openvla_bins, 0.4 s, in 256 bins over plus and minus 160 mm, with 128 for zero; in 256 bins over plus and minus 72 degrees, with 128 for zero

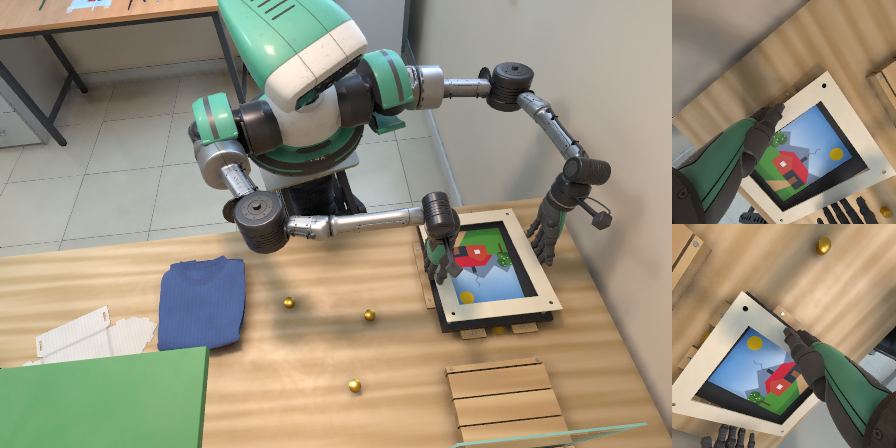R 296 75 926, 83 17 52, -54 46 71, 30, tips 55 104 74, 28 143 96, 4 154 101, -18 145 97, -40 123 85. L 402 51 932, -77 48 43, -64 -46 -62, 29, tips 56 -104 74, 27 -142 98, 4 -154 102, -18 -144 98, -40 -122 87. Base. Camera 922, -6 -56 -82

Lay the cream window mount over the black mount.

126 129 130 128 128 128 77 128 128 128 127 128 129 128 128 128 128 129 127 128 128 128 125 130 130 128 128 128 73 128 128 128 128 128 128 128 128 128 128 128 128 128 128 128 128 128 128
